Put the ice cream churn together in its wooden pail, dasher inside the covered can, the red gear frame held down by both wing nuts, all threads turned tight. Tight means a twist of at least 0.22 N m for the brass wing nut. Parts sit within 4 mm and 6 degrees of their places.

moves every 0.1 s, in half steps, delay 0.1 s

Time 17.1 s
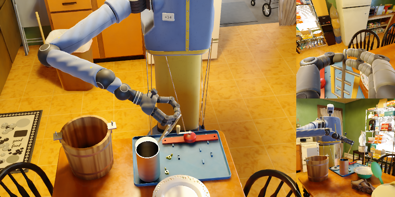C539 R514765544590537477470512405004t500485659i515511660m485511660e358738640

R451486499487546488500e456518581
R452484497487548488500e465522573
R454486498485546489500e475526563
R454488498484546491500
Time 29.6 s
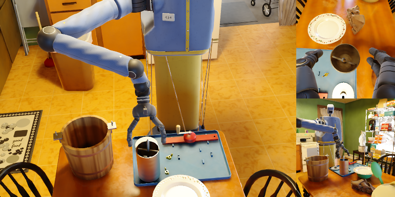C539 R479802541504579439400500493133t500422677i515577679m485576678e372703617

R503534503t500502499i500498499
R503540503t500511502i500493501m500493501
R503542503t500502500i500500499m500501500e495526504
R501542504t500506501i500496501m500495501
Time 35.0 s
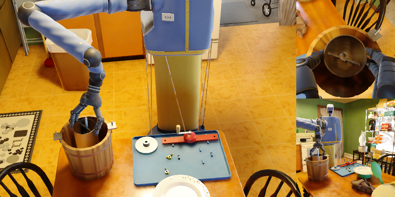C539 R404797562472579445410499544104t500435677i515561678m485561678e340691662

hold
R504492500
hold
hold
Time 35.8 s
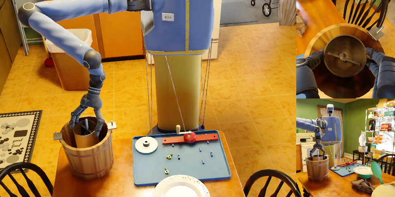C539 R404799562473579445410500544104t500435677i515561678m485561678e340692662

R503538501
R503534501
R503526503
R504518505e496512506
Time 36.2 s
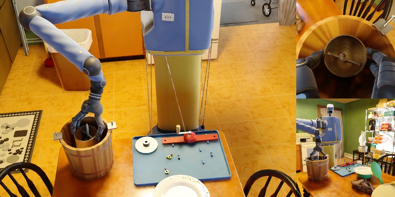C539 R404808562472579445410499544104t500435677i515561678m485561678e340697660

R503510503
R503504503499500498500
R503500503
hold
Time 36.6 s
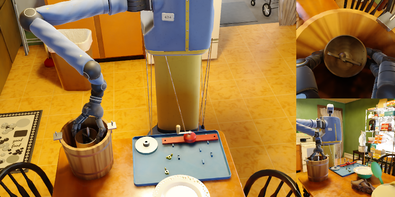C539 R404812562473579445410500544104t500435677i515561678m485561678e340698660

hold
R503500501t500516500i500488500m500488500
Rt500499500i500500501m500500501
Rt500498500i500501500m500501500
Rt500497500i500502500m500502500
Rt500497500i500503500m500503500
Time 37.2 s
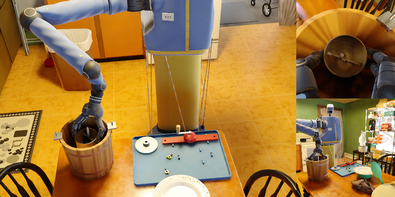C539 R404812562473579445410500544108t500433677i515563678m485563678e340698661

Rt500494500i500506500m500506500
R503496503t500496500i500506500m500506500
Rt500499500i500504500m500503500
hold
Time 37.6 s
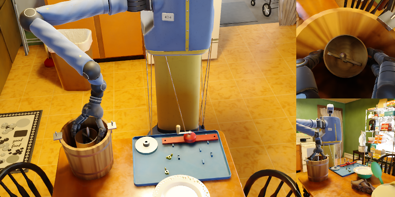C539 R404813562473579445410500544118t500428677i515568678m485569678e340699661

hold
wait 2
R503484503
R503466503
R503442503e495476510
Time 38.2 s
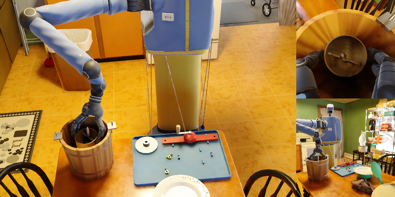C539 R404811562473579445410500544118t500429677i515570678m485569678e340698661

R505420502e496466512
R520408507504498500500e501460504
R537406512506496500500t500506500i500496500m500496500e510454488
R561424520512496498500t500514500i500489500m500488500e521456466
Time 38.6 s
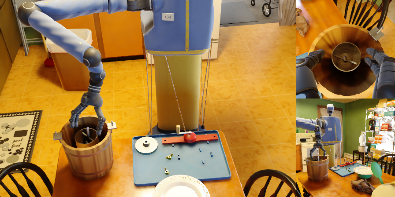C539 R407794563475580445409500542118t500429677i515570678m485569678e340691662

R583444528516494498500i500489500e533460445
R600466533518492497500i500489500m500488500e544460430
R608484538522490496500i500488500m500488500e551458425
R613498539522488496500t500502500i500488500m500488500e561438424
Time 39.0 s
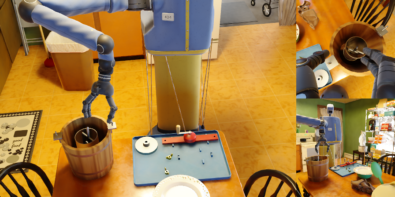C539 R424785569480586453407499537092t500442677i515557678m485556678e346681652

R608510538521488494500t500505500i500488500m500488500e572424426
R604526538519490495500t500508500i500488500m500488500e566448430
R599542535519490493500t500509500i500488500m500488500e558490433
R587562533519490493500t500511500i500495500m500495500
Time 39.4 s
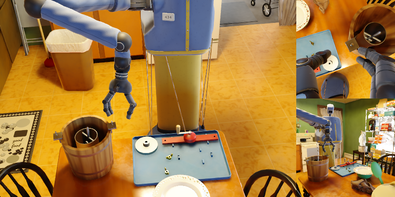C539 R447789577486592464405497530072t500448677i515542678m485541678e362668634

R577576529515492494500t500512500i500495500m500495500
R565592525513492495500t500512500i500496500
R559600520511494494500t500505499i500492499m500493499e530568455
R553604521509494495500t500503500i500498500m500499500e528572460
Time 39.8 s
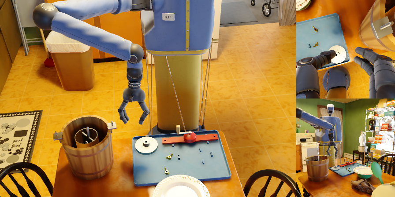C539 R462807582491596473403498524052t500462677i515536678m485535678e374675619

R550602520507494495500t500506499i500495499m500495499e530578461
R542592516505496496500t500502500i500502500m500502500e525572469
R535578514505496496500
R526554512e503560492
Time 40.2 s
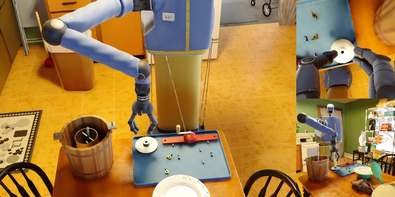C539 R472829586494597478402499520045t500465676i515533678m485533678e383690609

R517530506501498497500e493548503
R508514505
hold
hold
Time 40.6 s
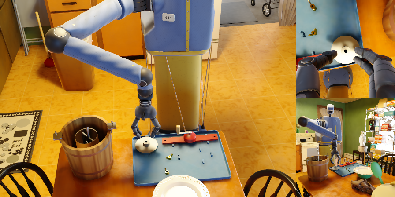C539 R475835587496598480402500519048t500465676i515534678m485534678e384699607

hold
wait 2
R501498502
hold
R501498502
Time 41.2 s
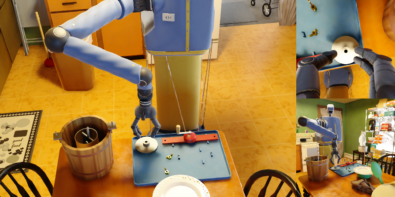C539 R475835587496598480402500519048t500465676i515534678m485535678e384699607

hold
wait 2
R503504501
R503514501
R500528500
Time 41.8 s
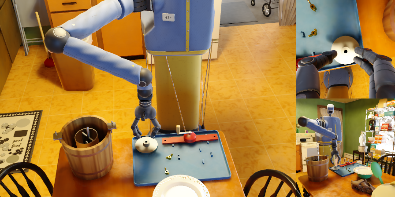C539 R475836587496598480402500519048t500465676i515534678m485535678e384699607

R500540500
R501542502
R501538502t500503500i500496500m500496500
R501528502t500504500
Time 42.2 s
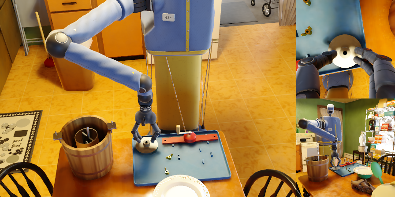C539 R474845586496598480402500519048t500465676i515534678m485534678e384706607

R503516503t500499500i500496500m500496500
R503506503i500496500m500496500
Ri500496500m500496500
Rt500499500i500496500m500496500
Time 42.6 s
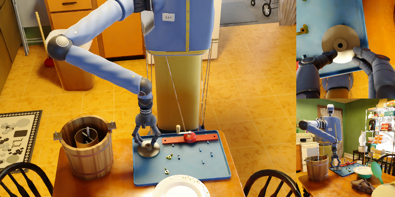C539 R474849587496598480402500519043t500465676i515529678m485530678e385709607

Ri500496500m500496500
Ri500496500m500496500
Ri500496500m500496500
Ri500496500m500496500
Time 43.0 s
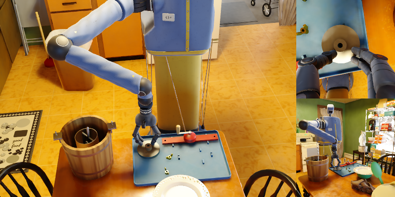C539 R474848587496598480402500519039t500464676i515525678m485526678e385709607

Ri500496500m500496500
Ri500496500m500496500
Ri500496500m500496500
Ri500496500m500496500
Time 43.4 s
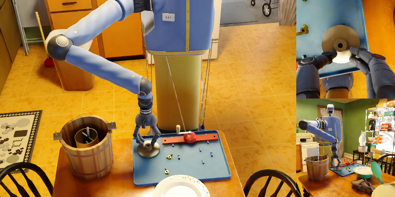C539 R474849586496598480402500519034t500464676i515520678m485521678e385709607

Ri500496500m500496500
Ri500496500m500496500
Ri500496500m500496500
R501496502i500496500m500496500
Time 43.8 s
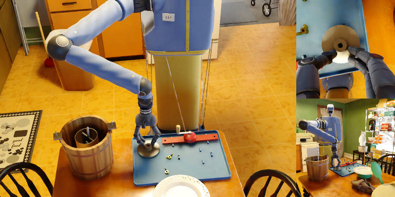C539 R474849586496598480402500519030t500464676i515515678m485517678e385709607

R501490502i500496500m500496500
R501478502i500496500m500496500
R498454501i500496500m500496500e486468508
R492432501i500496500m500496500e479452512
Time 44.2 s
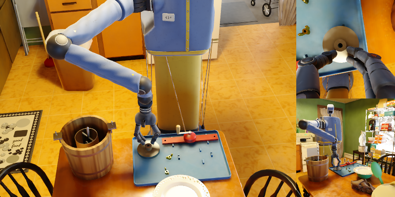C539 R474846586496598479402500519025t500464676i515511678m485512678e384708607

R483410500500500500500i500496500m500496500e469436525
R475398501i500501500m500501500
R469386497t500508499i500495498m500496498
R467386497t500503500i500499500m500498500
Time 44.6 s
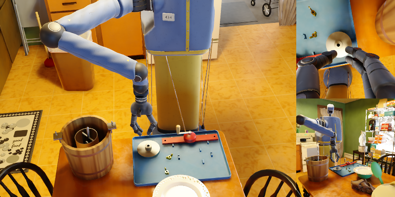C539 R470826586497598479402501519022t500464676i515508678m485509678e378695612

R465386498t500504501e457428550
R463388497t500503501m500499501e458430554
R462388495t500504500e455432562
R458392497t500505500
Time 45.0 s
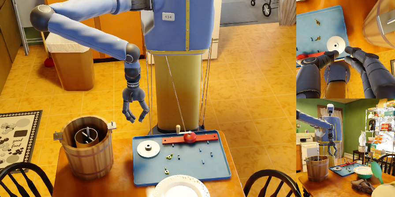C539 R461802585497598479402501519014t500470677i515507678m485507678e369679623

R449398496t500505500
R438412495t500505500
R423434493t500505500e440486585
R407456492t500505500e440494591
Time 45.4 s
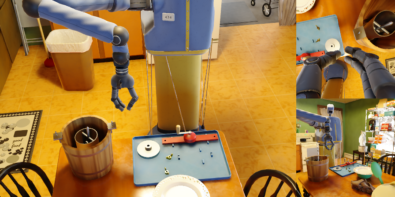C539 R449782584497598479402501519008t500476677i515507678m485507678e358669638

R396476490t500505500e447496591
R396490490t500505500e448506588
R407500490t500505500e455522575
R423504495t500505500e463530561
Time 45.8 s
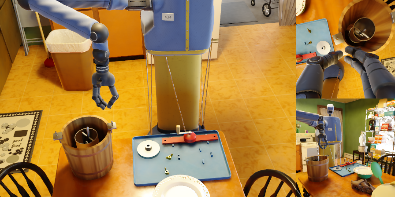C539 R426778582497598480402501519002t500482677i515507678m485507678e346668658

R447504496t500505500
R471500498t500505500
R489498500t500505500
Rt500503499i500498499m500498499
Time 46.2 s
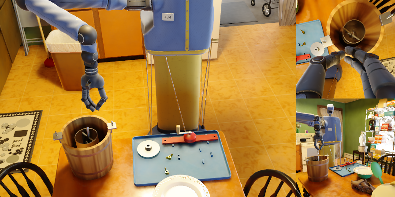C539 R416779581497598480402501519000t500488677i515507678m485507678e341672667

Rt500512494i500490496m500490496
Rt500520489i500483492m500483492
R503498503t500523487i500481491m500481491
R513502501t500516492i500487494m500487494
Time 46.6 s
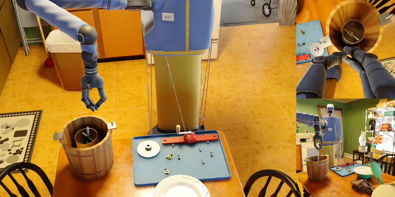C539 R416779581496598480402500519000t500493674i515503676m485503676e341672667

R530506501t500512493i500491495m500491495
R554514501t500501498i500503499m500503499
R575522500t500482501i500521502m500521502e531490441
R596528500t500475502i500529502m500529502e545486421
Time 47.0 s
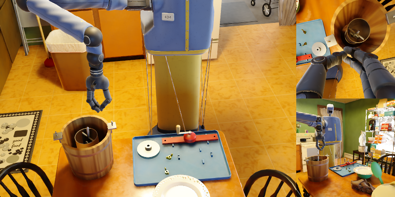C539 R424782581496598480402500519000t500493674i515504676m485504676e343672662

R605534501498498501500t500472503e556490410
R607538500t500483501i500517500m500517500e560500409
R603546502i500508500m500508500e562508410
R597558502t500498500
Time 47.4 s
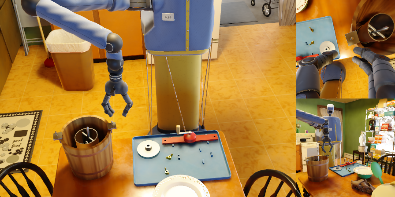C539 R446791580495598479402499519046t500464676i515533678m485532678e356668641

R584570502i500501500m500501500
R573586500t500501500
R565596501e552562433
R558600502e550566440
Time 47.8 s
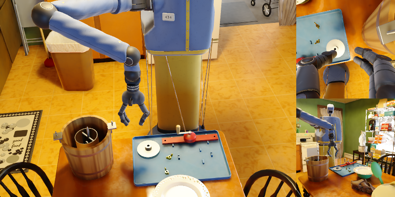C539 R463808580495598479402499519049t500464676i515535678m485534678e372675621

R556600502499498498500e547570448
R548592501
R539576502
R529550502
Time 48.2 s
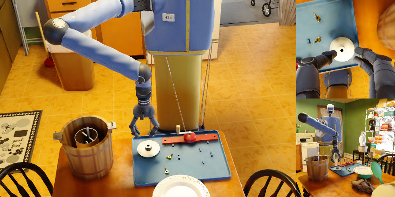C539 R474829580496598480402499518048t500464676i515535678m485534678e385688608

R516528503
R507510502
hold
hold
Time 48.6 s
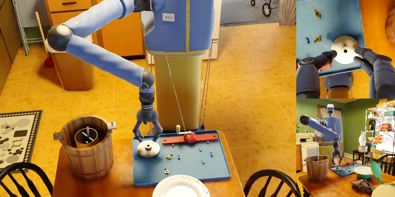C539 R477835580496598479402500518048t500464676i515535678m485534678e389695604

R501498502
R503506501
R502514499
R502528499
R502538499e502530495
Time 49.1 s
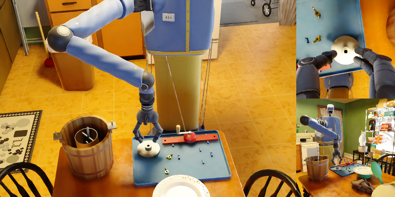C539 R477837579496598479402500518048t500464676i515535678m485534678e389696604

R500542500e502530495
R500538500t500504500i500496500m500496500
R501530504t500505500i500495500m500495500
R503516501i500495500m500495500
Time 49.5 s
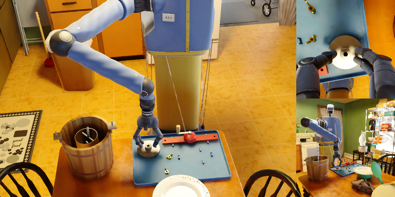C539 R477846579496598480402500518047t500465676i515534678m485534678e390702603

R503504501t500505500i500495500m500495500
Rt500505500i500495500m500495500
Ri500495500m500495500
Rt500505500i500495500m500495500
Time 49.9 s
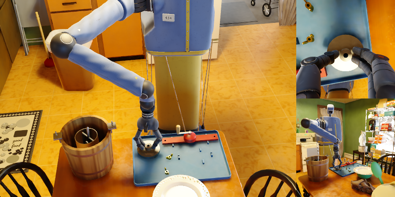C539 R477848579496598479402500518034t500471676i515528678m485528678e390704603

Rt500505500i500495500m500495500
Rt500499500i500495500m500499500
Ri500495500m500501500
Ri500495500
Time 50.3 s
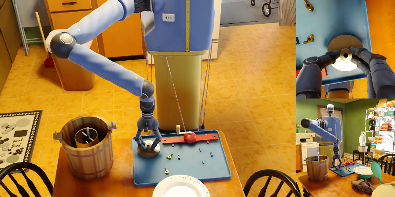C539 R477848579496598479402500518027t500473677i515522678m485525678e390704603

Rt500505499i500497499m500496499
Rt500515495i500491496m500489497
Rt500521493i500486494m500484495
Rt500519493
Rt500519493i500486495
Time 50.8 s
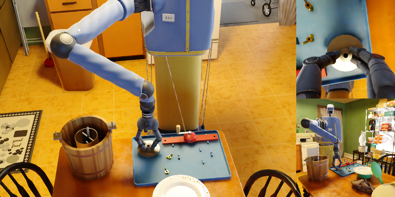C539 R477849579496598479402500518024t500475676i515519677m485523678e390704603

R501490502m500485495
R501478502t500519493m500484495
R497454503t500521492i500484494m500483494
R491430504t500522491i500483494m500482494
R482406503t500525489i500481492m500480492e469436525
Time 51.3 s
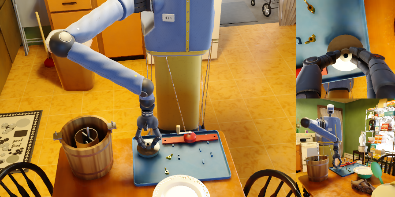C539 R477844579496598479402500518023t500475676i515519677m485523678e389701604

R473392502m500479492e461422534
R467384502t500525489e456420542
R462386501e453430550
R461384500e449430558
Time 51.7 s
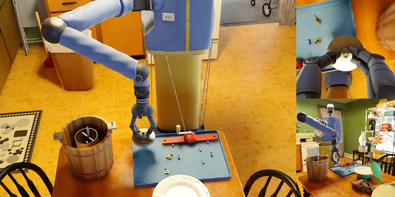C539 R471823579497598479402500518023t500476676i515519677m485523678e381685611

R460386502e454432560
R460384502e455438562
R458386501e454440566
R448398503501502502500
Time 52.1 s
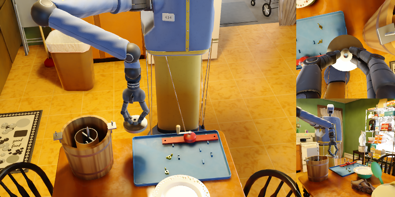C539 R462798579497598479402501518023t500476676i515519677m485523678e371670624

R437412502
R420432502
R406456501e431508590
R394478502e431520594
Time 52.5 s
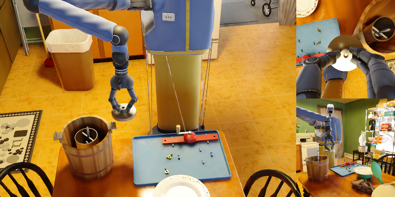C539 R448780580496598479402500518023t500476676i515519677m485523678e359663641

R392492502501502502500e436532590
R403500504e445538581
R418502503e454534571
R445502501
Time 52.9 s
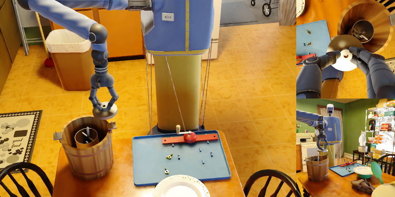C539 R425778580496598479402500519023t500476676i515519677m485523678e345669660

R469502503
R488500502
hold
hold
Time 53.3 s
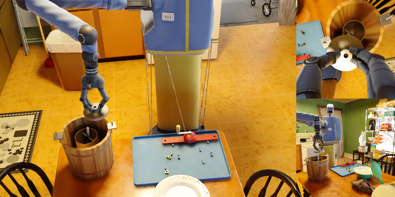C539 R416779580496598479402500519023t500476676i515519677m485523678e341672667

hold
hold
R497498493
R490502478
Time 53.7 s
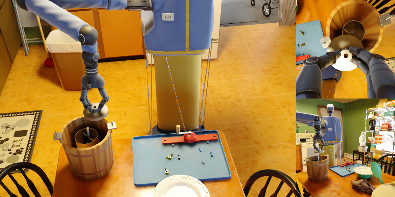C539 R416779580496598479402500519023t500476676i515519677m485523678e341672666

R480508463
R473514450
R469516446e507504485
R469516447
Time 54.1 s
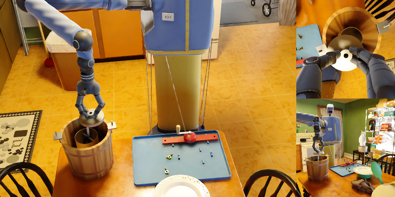C539 R411783571496598480402500519023t500476676i515519677m485523678e342673664

R477518462
R488522479
R496524491
R501526497
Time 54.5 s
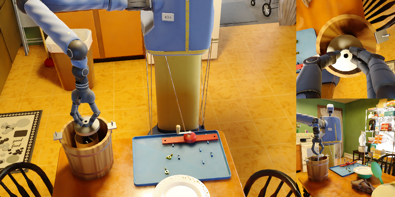C539 R406788563496598480402500519023t500476676i515519677m485523678e343674660

R500526500
R497522499
R493520494
R490518491
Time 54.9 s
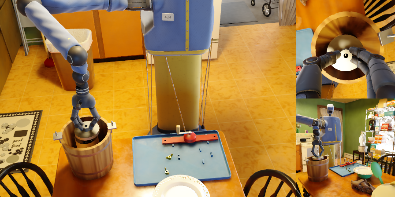C539 R405795562496598480402500519023t500476676i515519677m485523678e343677659

R493516492
R497518497
R500518500
R501516502
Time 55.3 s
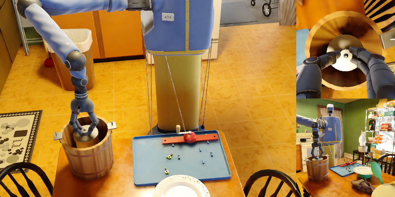C539 R404800561496598480402500519023t500476676i515519677m485523678e344679658

R501510502e497524499
R503506503i500481493m500478492e494528502
R503502503
hold
